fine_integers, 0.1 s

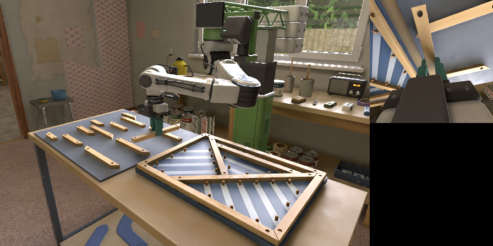R 707 -14 85, 0 0 -100, -11 -99 0, 21. Base. Camera 1324 698 468, -69 -63 -35, -67 74 0
70706,-1415,8492,31344,-1764,18,2102,0,0,0

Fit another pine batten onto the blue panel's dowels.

71216,939,8403,31013,4930,14,18,-3,3,1
